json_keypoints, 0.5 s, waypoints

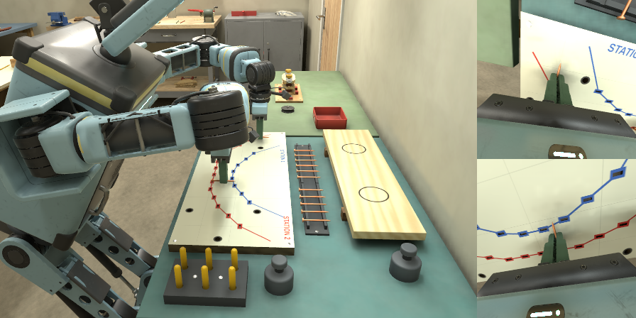R 363 31 873, 0 0 -100, 1 -100 0, 3. L 453 310 881, -1 0 -100, 1 -100 0, 3. Base. Camera 492 -904 1406, -8 89 -45, 100 8 -2
{"right": {"points": [363.9, 30.8, 993.3, 363.4, 41.8, 873.3, 363.6, 19.2, 873.4]}, "left": {"points": [453.9, 309.6, 1000.5, 452.8, 298.8, 880.5, 452.6, 321.4, 880.6]}, "base": [0.0, 0.0, 0.000]}

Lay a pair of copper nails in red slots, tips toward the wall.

{"right": {"points": [366.6, 30.3, 992.0, 366.7, 40.4, 872.0, 366.6, 20.4, 872.0]}, "left": {"points": [455.0, 310.1, 991.9, 453.8, 300.5, 871.9, 453.9, 320.5, 871.9]}, "base": [0.0, -0.1, 0.000]}
